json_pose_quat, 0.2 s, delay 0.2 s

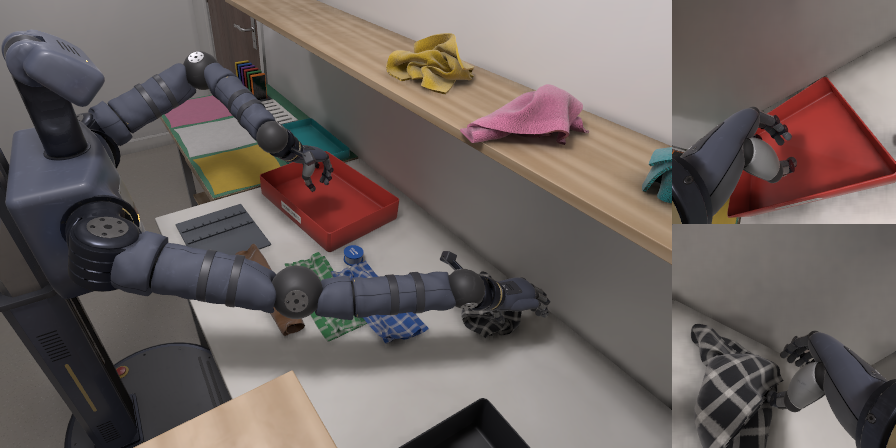R 804 -520 853, 37 -6 -93, 92 -14 38, 57, tips 15 11 125, 21 83 125, 4 83 125, -13 83 121, -28 85 109. L 584 13 937, 13 4 -99, -94 -30 -14, 27, tips 15 -26 124, 24 -68 125, 7 -68 125, -10 -40 66, -22 -39 60. Base. Camera 154 -889 1588, 37 69 -62, 89 -47 1
{"right": {"position": [0.804, -0.520, 0.853], "rotation": [0.146, 0.746, 0.638, 0.125], "gripper": 0.057, "thumb": [0.015, 0.011, 0.125], "index": [0.021, 0.083, 0.125], "middle": [0.004, 0.083, 0.125], "ring": [-0.013, 0.083, 0.121], "little": [-0.028, 0.085, 0.109]}, "left": {"position": [0.584, 0.013, 0.937], "rotation": [0.055, -0.805, 0.589, -0.041], "gripper": 0.027, "thumb": [0.015, -0.026, 0.124], "index": [0.024, -0.068, 0.125], "middle": [0.007, -0.068, 0.125], "ring": [-0.010, -0.040, 0.066], "little": [-0.022, -0.039, 0.060]}, "base": [0.000, 0.000, 0.000]}

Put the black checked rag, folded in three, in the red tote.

{"right": {"position": [0.805, -0.520, 0.842], "rotation": [0.147, 0.746, 0.638, 0.125], "index": [0.021, 0.082, 0.125]}, "left": {"middle": [0.007, -0.067, 0.125], "ring": [-0.010, -0.040, 0.065], "little": [-0.021, -0.039, 0.059]}}
